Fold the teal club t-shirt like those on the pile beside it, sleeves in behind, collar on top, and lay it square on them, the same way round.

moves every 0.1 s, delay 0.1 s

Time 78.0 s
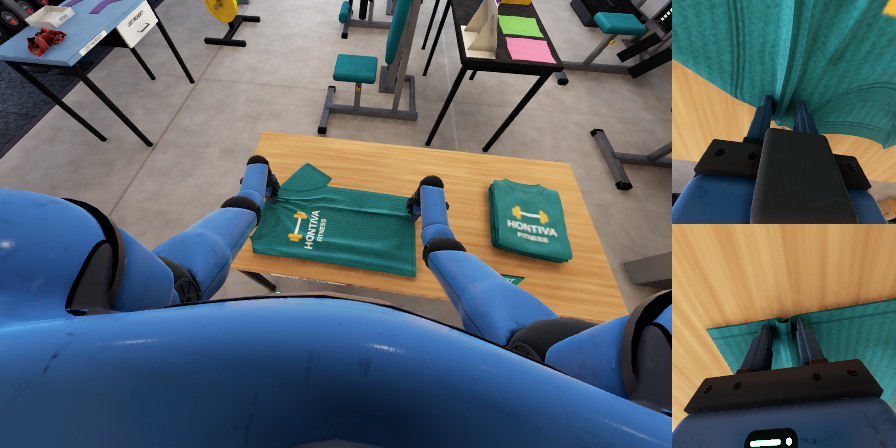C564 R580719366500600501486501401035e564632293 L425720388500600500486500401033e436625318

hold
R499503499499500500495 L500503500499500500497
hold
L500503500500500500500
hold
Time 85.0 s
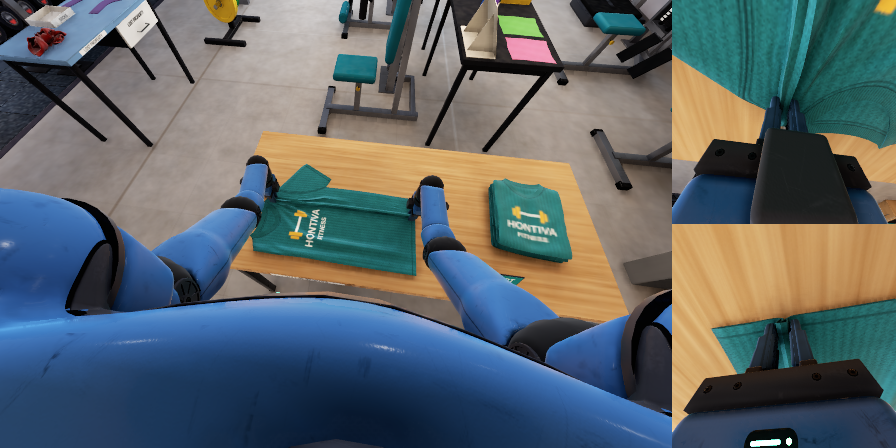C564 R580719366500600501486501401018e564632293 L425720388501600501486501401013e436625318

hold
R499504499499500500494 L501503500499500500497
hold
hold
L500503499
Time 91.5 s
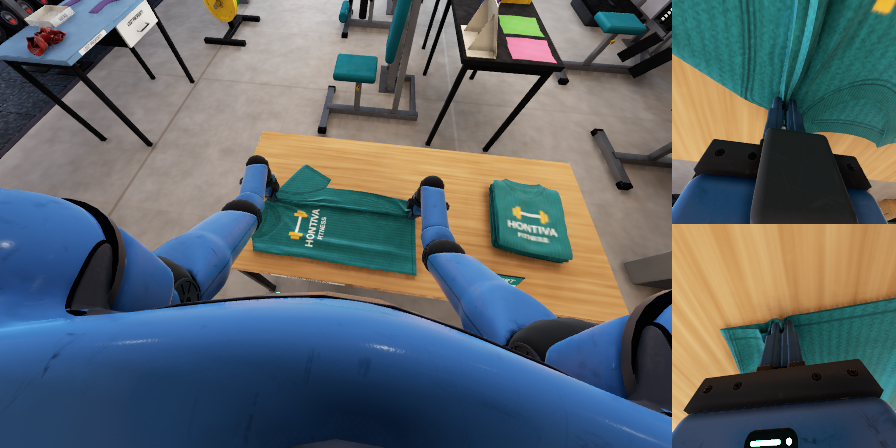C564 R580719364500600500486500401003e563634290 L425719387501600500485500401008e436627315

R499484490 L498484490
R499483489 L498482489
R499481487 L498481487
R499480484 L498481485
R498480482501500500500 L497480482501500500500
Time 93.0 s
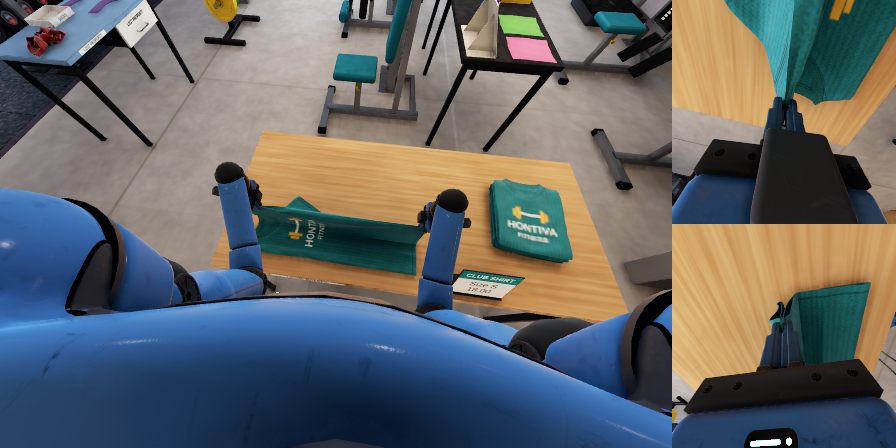C564 R576687336502599513486513402003e556649253 L421687359502599513486513402007e440648276

R497481478506500500500 L496481478505500499500
R497481477506500499500 L497482477506500499500
R497481477506500499500 L497482477506500499500
R497481477506500499500 L496481477506500499500
R497481478506500499500 L496480478506500499500
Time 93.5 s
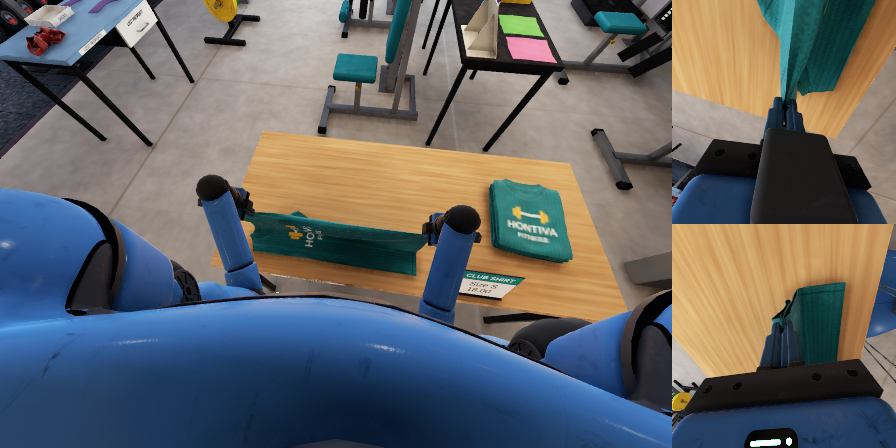C564 R575678324503597523486523404003e552650238 L419678347504597523486523404007e442650263

R497481480506500499500 L497481480506500500500
R497481482506500499500 L498481482505500500500
R498483485505500499500 L498482484504500499500
R499484487504500499500 L498484487504500499500
R499486489503500500500 L498486490503500500500
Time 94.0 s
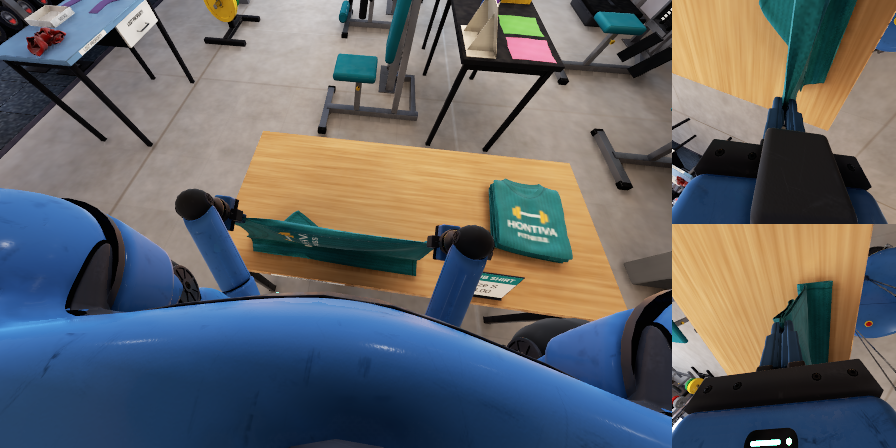C564 R573667313505594534486534407003e547649226 L418667336505594533486534407007e446650254

R499487491502500500500 L498488491502500500500
R499490493502500500500 L498490493502500499500
R499492495 L499492495
L499495497501499500500
hold
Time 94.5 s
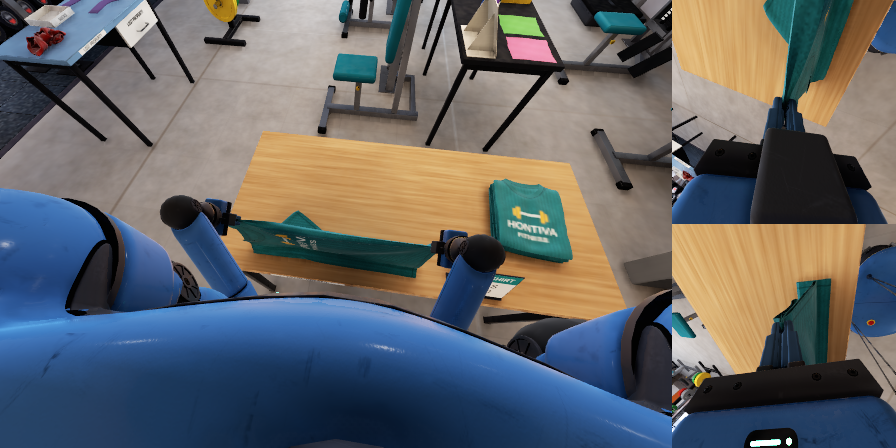C564 R572660308505592538487539409003e546648222 L417660331506592538487539409007e447650252

hold
hold
hold
L500500500
hold
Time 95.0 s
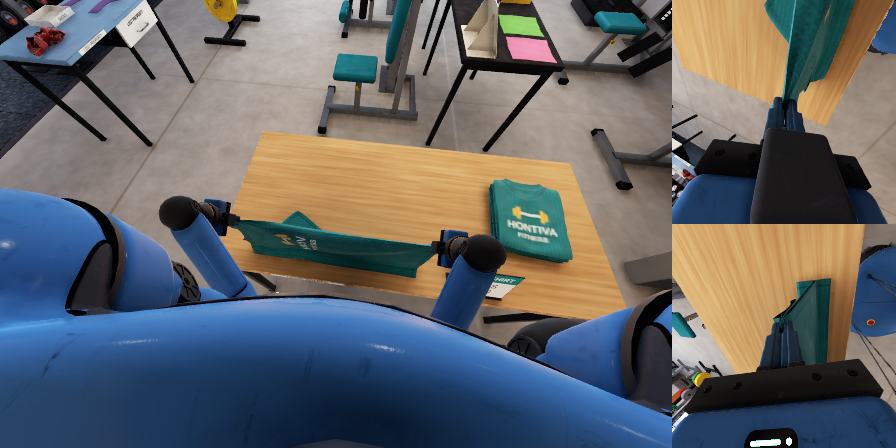C564 R572660308505592538487539409003e546648222 L416659331506592539487539409007e447650251

hold
hold
hold
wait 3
R501501501 L500502502499500500500
R501504503499500500500 L501504504498500501500
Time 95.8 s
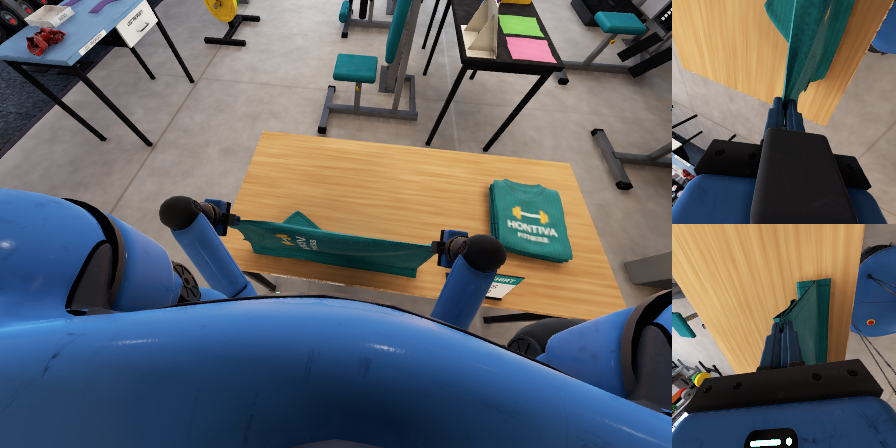C564 R572660308505592538487539409003e546648222 L417660331506592538487539409007e447650251

R501506505497500500500 L501506505497500501500
R501508506496500500500 L501508506497500500500
R501510507496500500500 L501509507496500500500
R501511508495500501500 L501510508495500501500
R501512509495500501500 L501512509495500501500
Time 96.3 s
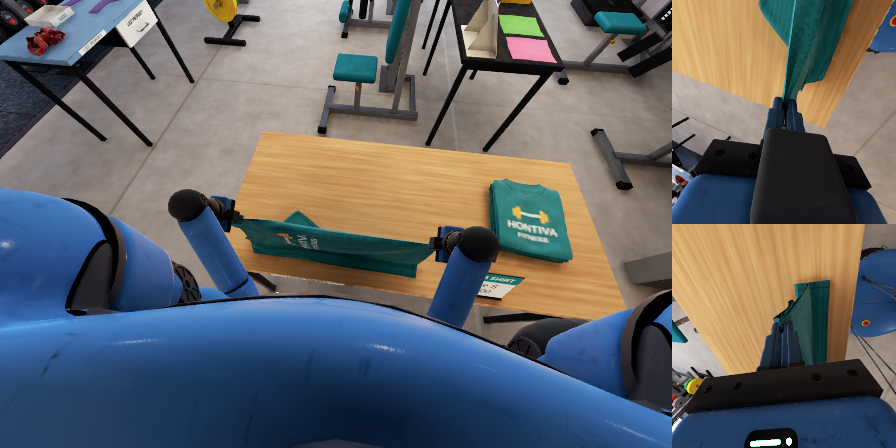C564 R573664311505594533487534407003e547649226 L417663334505594533487534407007e446650254

R502513511494500501500 L501514510494500501500
R502515512493500501500 L502515512494500501500
R502516514493500501500 L502516513493500501500
R502517514493500501500 L502517513493500501500
R502517514493500501500 L502517514493500501500
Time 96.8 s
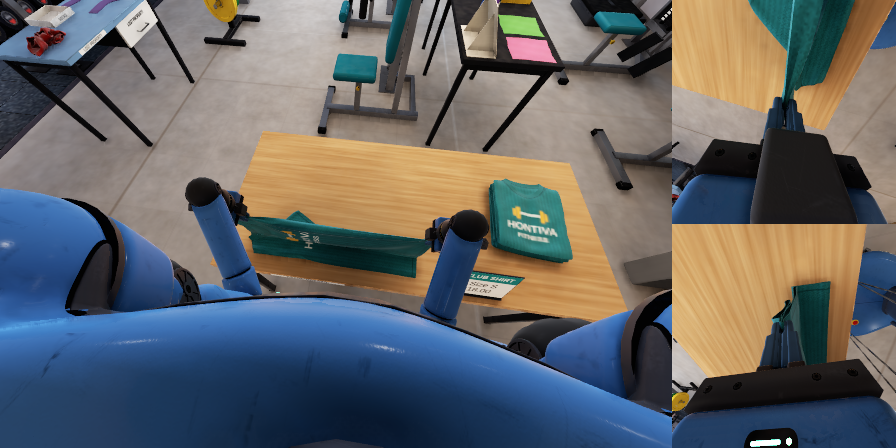C564 R573673318502598520486520403003e551650236 L418672340503598520486521403007e443650261

R502518514493500501500 L502517514492500501500
R502517514493500501500 L502517514492500501500
R502517515493500501500 L502517514493500501500
R503517515493500501500 L502517514494500501500
R503517515493500500500 L502516514494500501500
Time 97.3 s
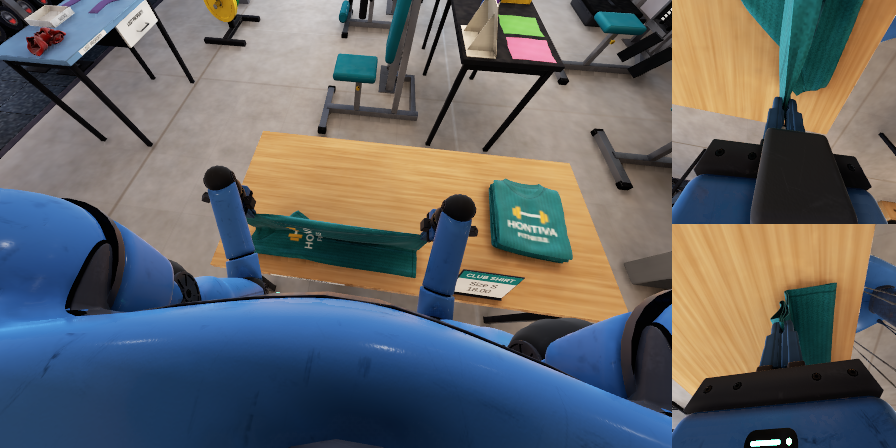C564 R575683326500600506486506401003e554650248 L419682348502600506486506401007e440649271

R502516515493500500500 L502516514494500501500
R502516515494500501500 L502516515494500501500
R502516515495500501500 L502516515494500501500
R502516515495500501500 L502516515495500501500
R502515516495500501500 L502515516495500501500
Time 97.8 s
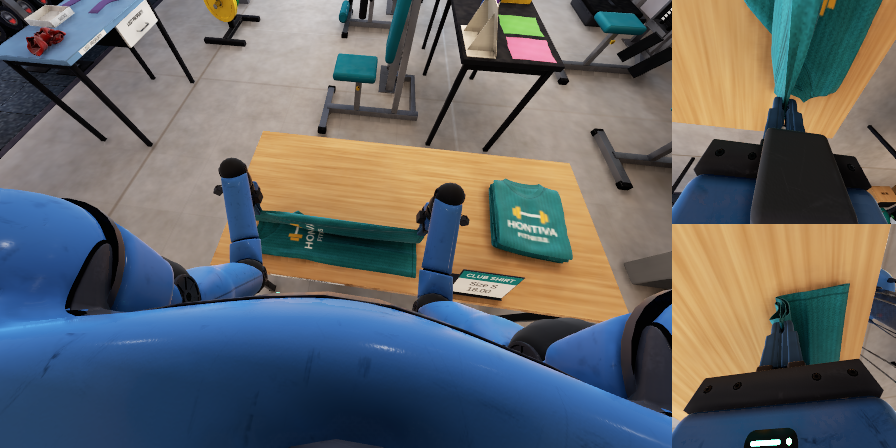C564 R576692334499600494486494401003e557648260 L420692356500600494486494401007e439646282

R503515516495500501500 L502515516495500501500
R503515516495500500500 L502515516495500501500
R502515517495500500500 L503515516495500501500
R502515517495500501500 L503515517496500501500
R503515517496500501500 L502515517497500501500
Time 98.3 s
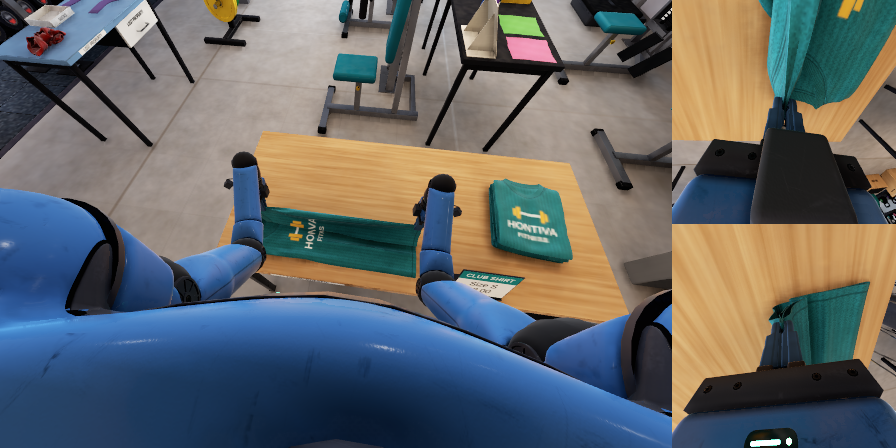C564 R577701344498599484486484402003e560643273 L422700365498599484486484402007e438641295

R503514517497500500500 L502515516497500500500
R503514517498500500500 L503514516497500500500
R503513517 L503513516
R502512516 L502512515
R502510514 L501511514
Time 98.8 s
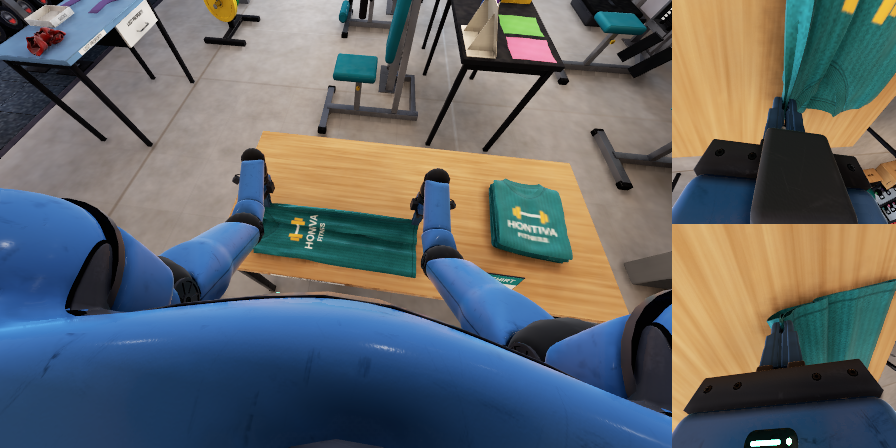C564 R579709353497598480486479403003e563635288 L423709374497598479486479403007e437632309

R502509513501500500500 L501509513501500500500
R502508512502500500500 L502508511502500500500
R502507510 L502507509
R501506508502500499500 L501506508502501500500
R501504506 L501504507
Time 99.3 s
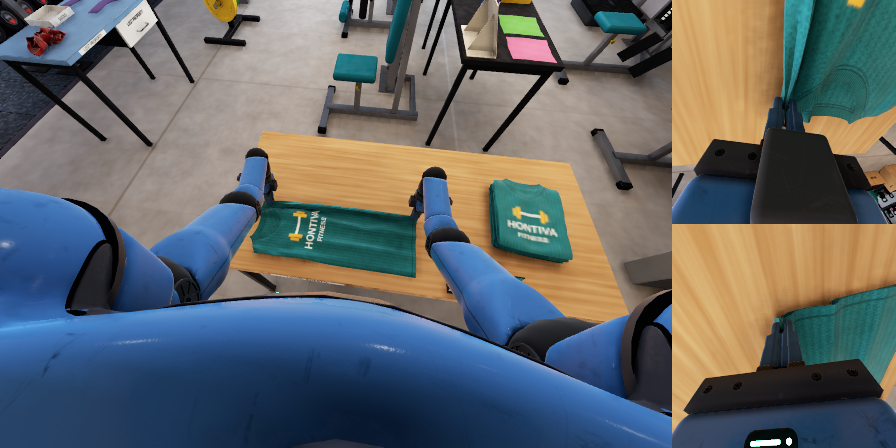C564 R580714360497598481486481403003e565628297 L424714381498598481486481403007e436623319

R501503505501500500500 L501503505501500500500
L500501503
R500500501
L500500500
hold
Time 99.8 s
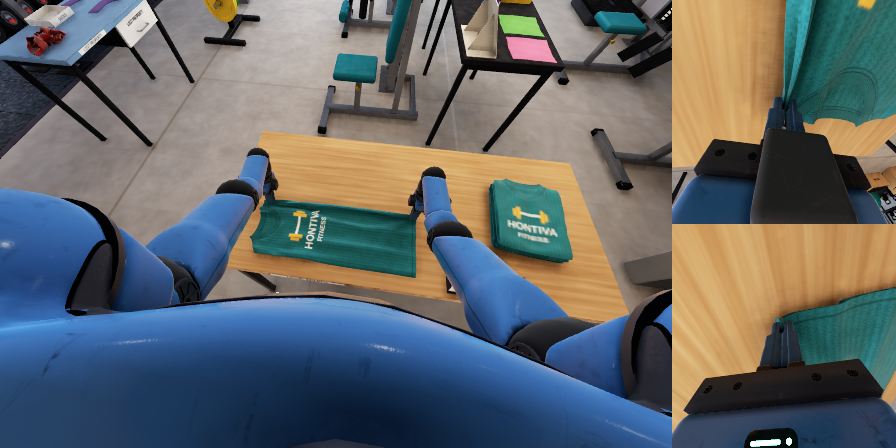C564 R580715362497598483486483403003e565625300 L424715383498598482486482403007e435617324

hold
hold
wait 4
R499499501501500500510 L501499501501500500505
R499499502502500500518 L501499502502500499515
R500499502502500499500 L501499502503500499500
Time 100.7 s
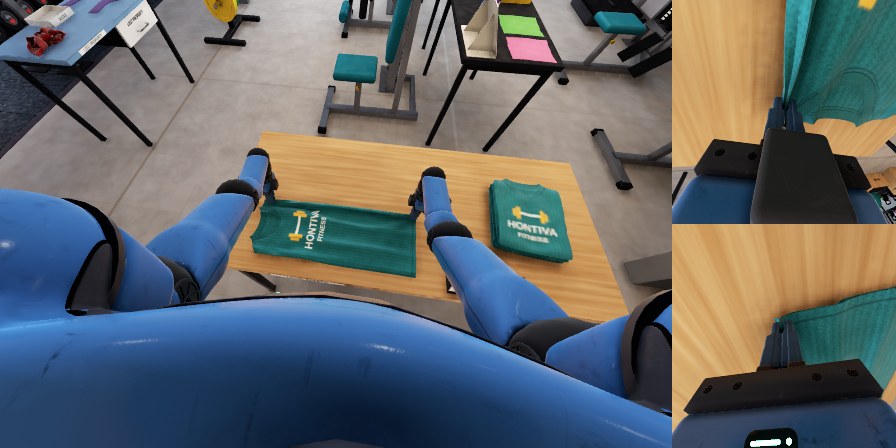C564 R580715362497599484486483402003e565626300 L424715383498599483486483403007e436618324

R500498503503500499528 L501499502504500500525
R500498503504500500500 L501498502504500500500
R500498503503500500515 L500497503503500499521
R501497503503500499500 L500497503503500499500
R501495503504500499505 L501495504504500500505
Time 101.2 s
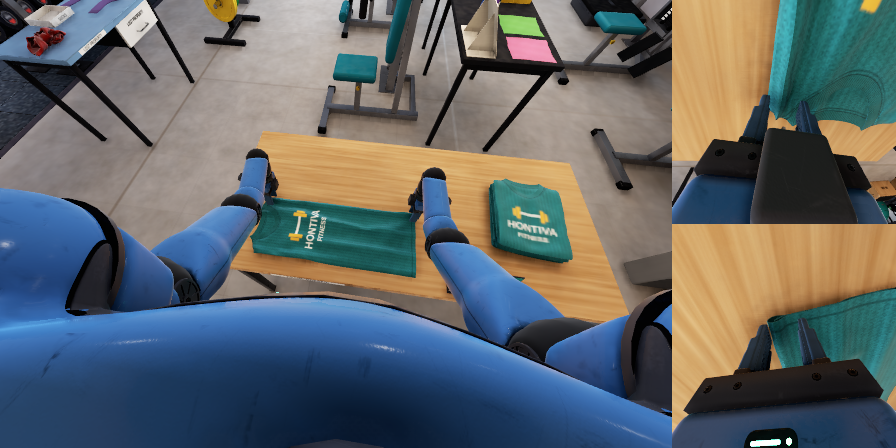C564 R580714363498599489486489402040e565629297 L425714384499599489486489402040e436624318

R500493502504500500500 L501493503503500500500
R500490503503500500500 L500490502503500499500
R500490501502500500500 L501487499503500499500
R499490500502500500503 L503485497503500500504
R499488498502500499500 L505483497503500500500
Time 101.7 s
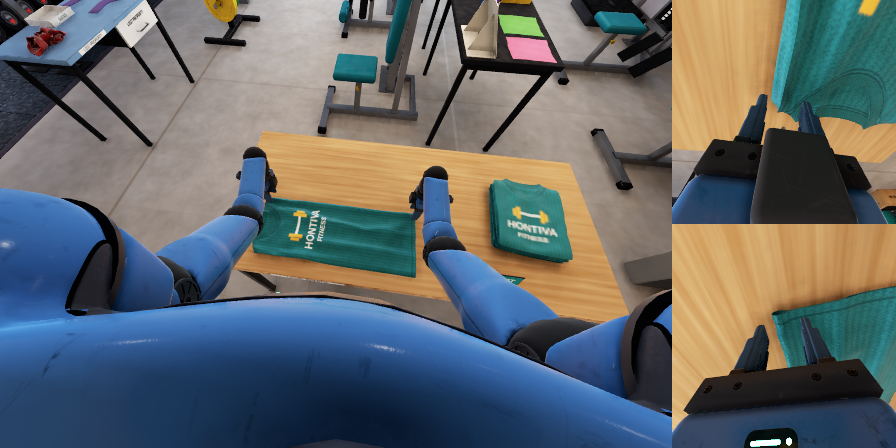C564 R580710365499600495486495401045e564632292 L425710386500600495485495401045e437630312

R498486498503500499500 L506483496503500499500
R497486499503500500500 L508488493
R497489499502500500503 L511495491501499500503
R496493500 L514498489
R495497501500499500500 L517499487500498500500
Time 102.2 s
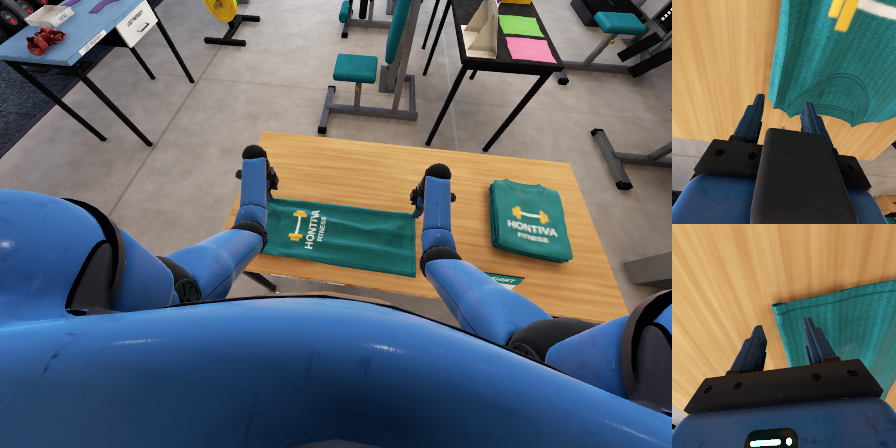C564 R579704364500600500486500401051e562636287 L429703383500600500486500401052e439636304

R494498501500497500500 L520499486500497500500
R494498501500496500503 L522499484500496500503
R493498500500495500500 L524498483500494499500
R492498500500494500500 L525498482500493499500
R491499501500493500500 L527499482499493500500
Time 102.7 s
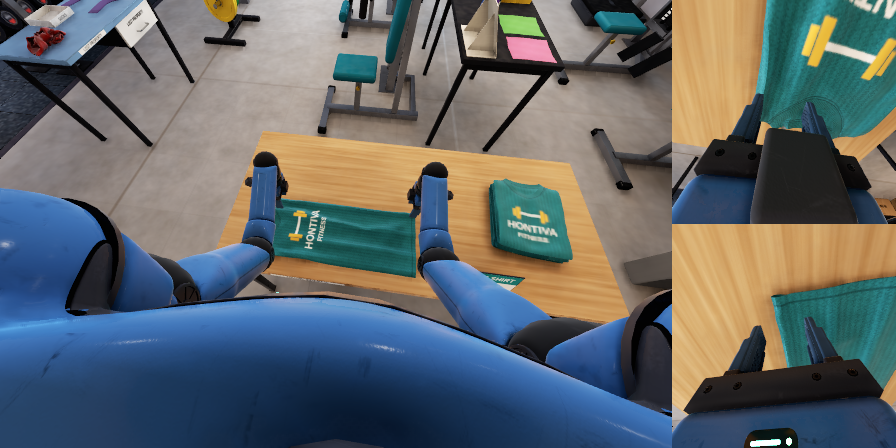C564 R575702365500600500491500400054e561636286 L441702375500600500493500400055e444641294

R491499502500492500500 L529499481499492500500
R491498502500491500500 L531499480500491500500
R490498501500490500503 L533499479500490500503
R489499501500489500500 L535499478500488499500
R489499502500487500504 L537499478500487499500
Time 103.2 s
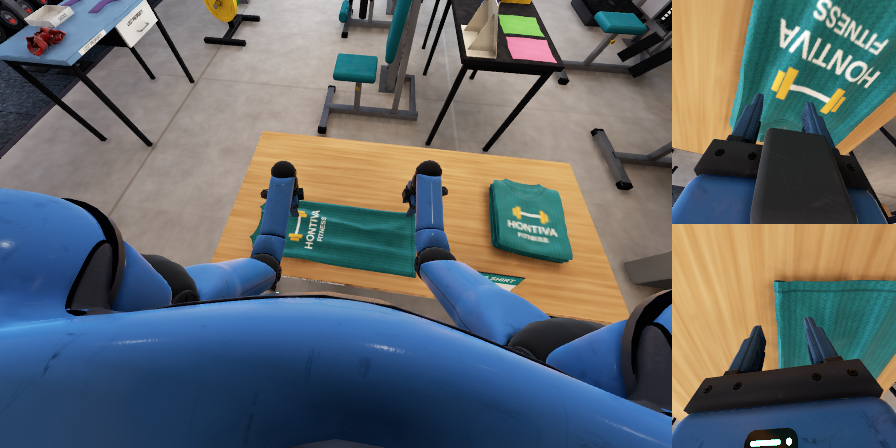C564 R571702365500600500505500400054e559636287 L455701365500600500507500400055e448645284

R489499503500486500500 L539500476500487500500
R488500503500486500500 L540500475499486500500
R487500503500485500500 L543499475499485499500
R487499504500483500500 L545499474500484499500
R486499504500483500500 L546500473500483500500
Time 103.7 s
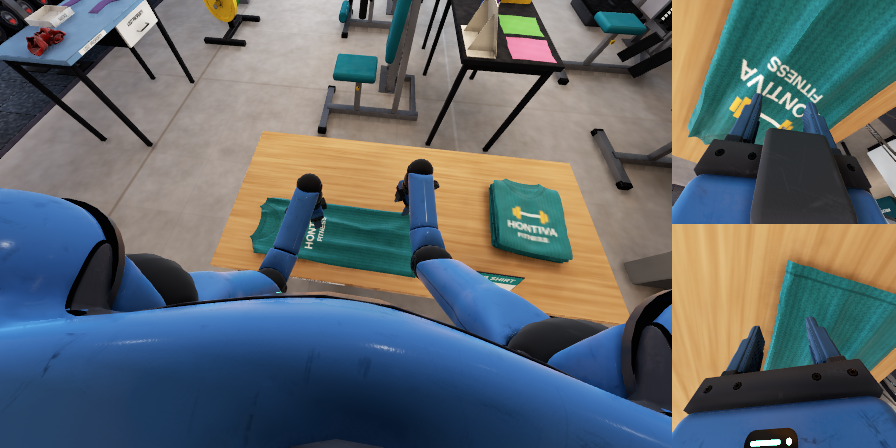C564 R564702367500600500533500406058e556636288 L479701351500600500535500406058e452648276

R486499504500483500500 L545500472499483500500
R488499504500483501500 L543499474500484499500
R489499504501485501500 L540499477500485499500
R490500504501487500500 L535500481500487499500
R491500503500489500500 L530500484500489499500
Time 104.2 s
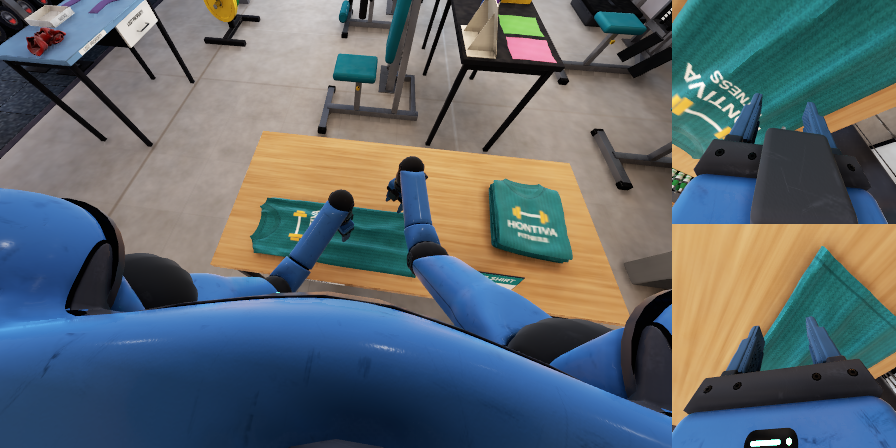C564 R557701369500600500559500419058e554635290 L501701338500600500559500420058e457648271

R492500503500491500500 L524500486499491500500
R494500502500493500500 L518499489499493500500
R497499501500496500500 L510499494
hold
hold
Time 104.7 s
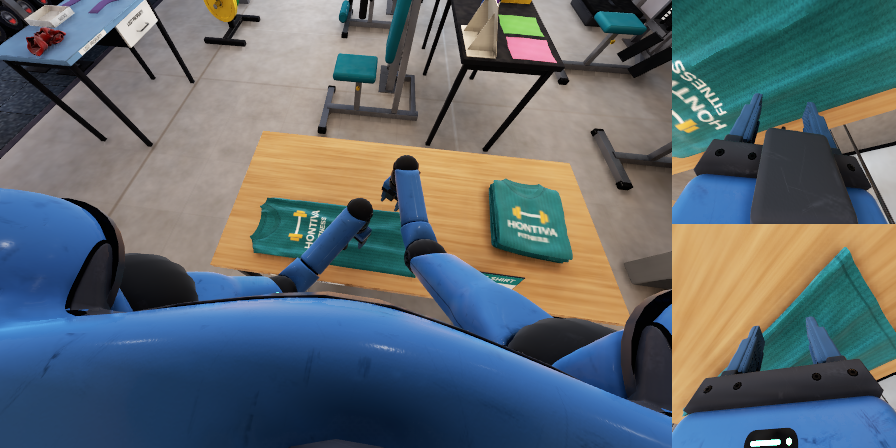C564 R553701371500600500573500432058e552634291 L514701330500600500573500431058e460647271

L500500500
hold
hold
B500499503
R500500500 B498494512
B496488526
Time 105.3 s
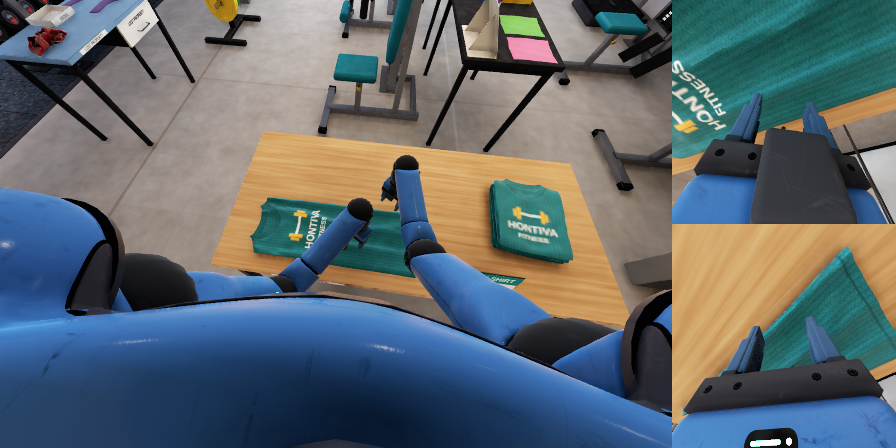C564 R553701371500600500573500431058e552634291 L515701330500600500573500431058e460647271

B494481540
B493476550
B492472559
B491469567
B491466572
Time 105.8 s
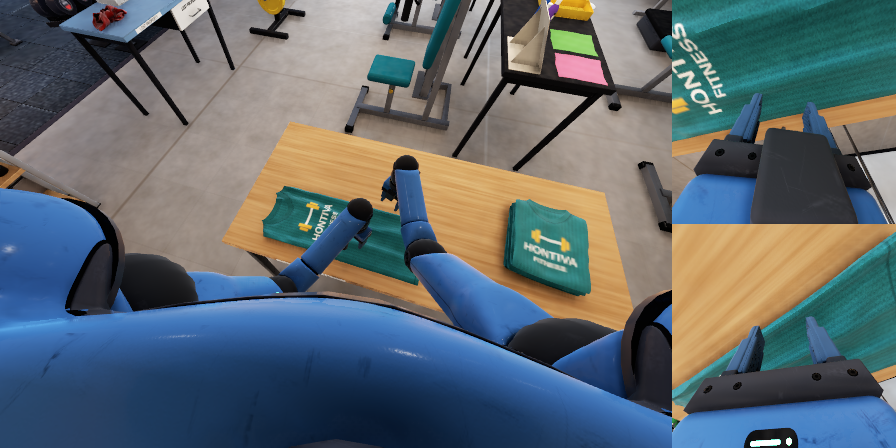C564 R553701371500600500573500431058e552634291 L515701330500600500573500431058e460648273

B491465574
B491466573
B491467571
B491470565
B492473557
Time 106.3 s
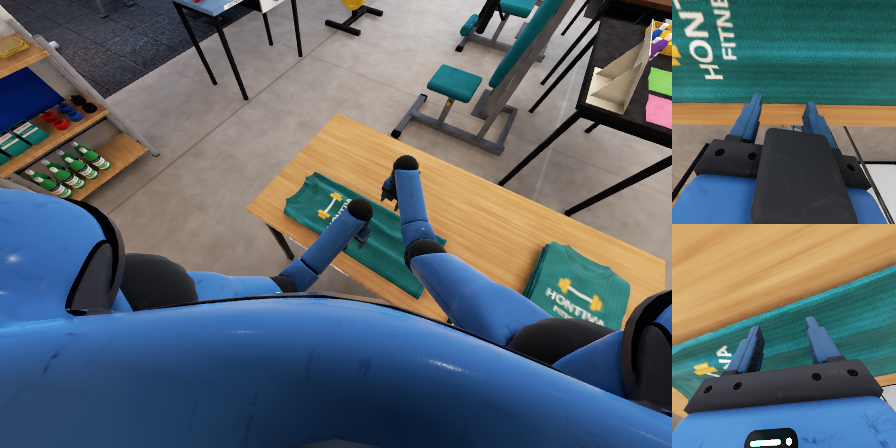C564 R553701371500600500573500431058e552634291 L514701330500600500573500431058e460647273

B494478546
B495484535
B497491522
B499496509
hold
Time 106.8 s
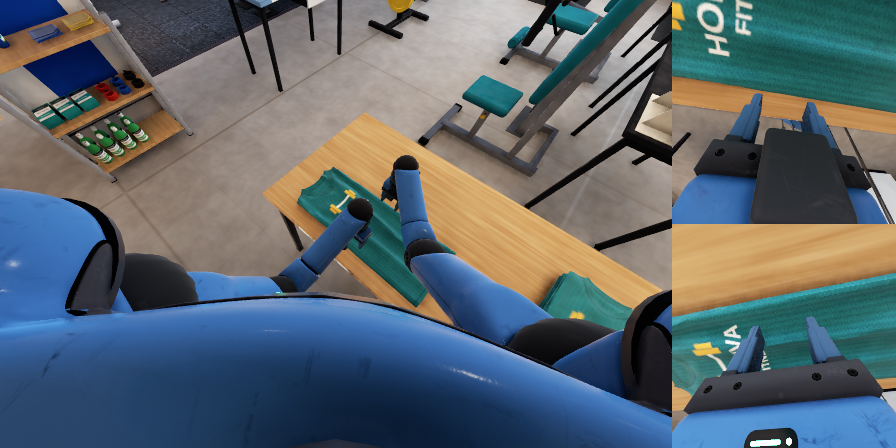C564 R553701371500600500573500431058e552634291 L514701330500600500573500431058e460647272

hold
hold
hold
hold
R500502500500500500503 L500502500500500500503
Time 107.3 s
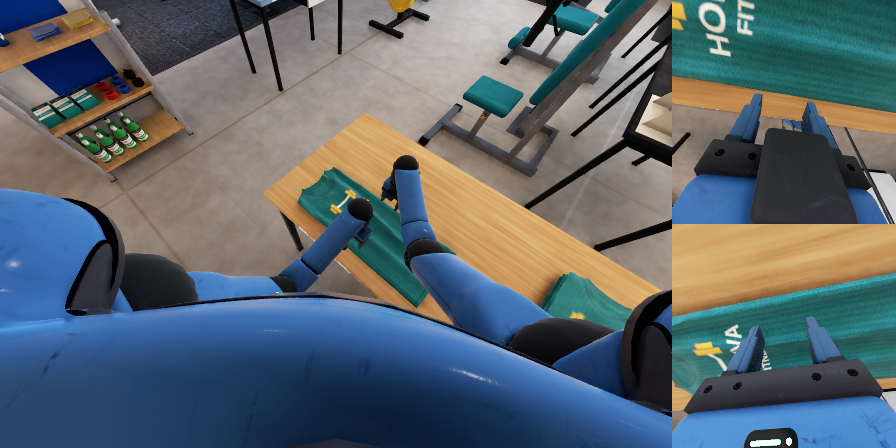C564 R553701371500600500573500431058e552634291 L515701330500600500573500431058e460647271

R500506501 L500506500
R501509501 L500510500
R501511501 L500512500
R501513501 L501513501
R501514502 L501514500
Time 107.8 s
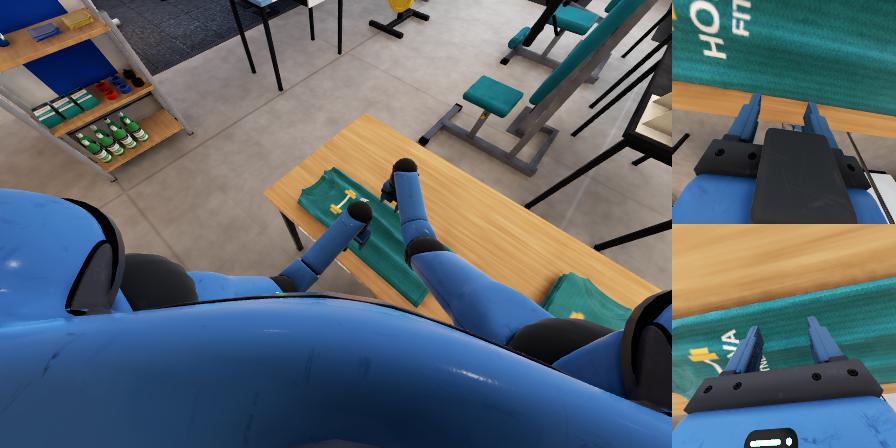C564 R554706371500600500573500431061e553633292 L515706330500600500573500431061e460647271

R502515501 L501515500
R502514501 L500515500
R501514502 L500514501
R501514502500500500503 L500514501500499500503
R501514502 L501514500
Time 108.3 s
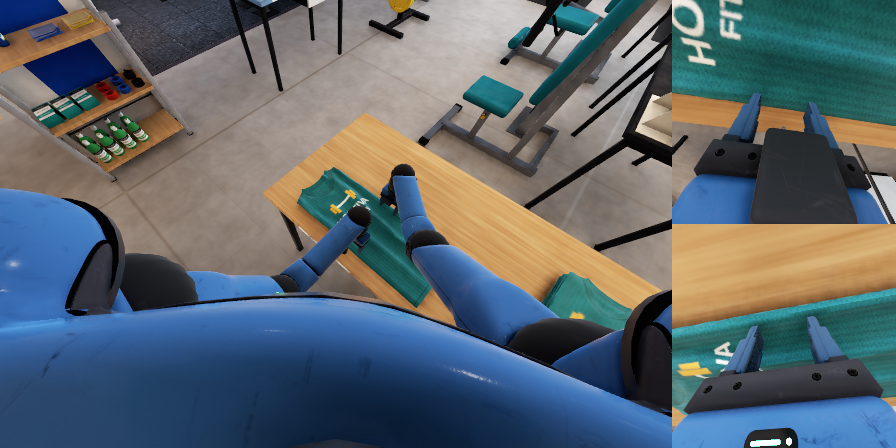C564 R554714372500600500573500431061e553630296 L515714330500600500573500431061e461647272

R501512502 L500513500
R501509501 L500510500
R500507500 L500507500501500500500
R500504500501499500497 L500503500501500500497
hold
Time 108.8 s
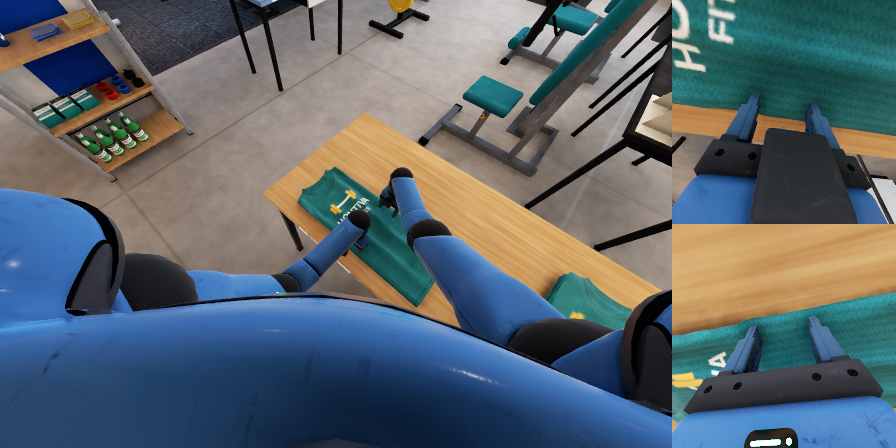C564 R555719373500600500573500432064e553626301 L515719331500600500573500432064e462647273

R500502499500500500500
R500503500499500500496
L500502500
R500502499500500500503
hold
